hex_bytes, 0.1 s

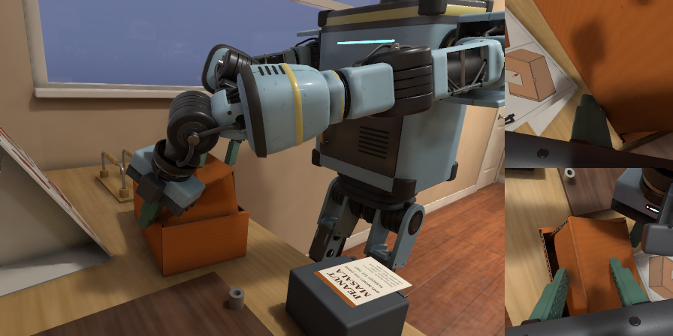R -63 181 581, -16 86 -49, -79 -41 -46, 51. L -165 255 489, -42 87 25, 82 49 -31, 0. Base. Camera 346, 2 29 96, 100 -7 0

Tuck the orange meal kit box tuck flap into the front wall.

7EA7D98298258168058B0800800800800800800FFF800800800
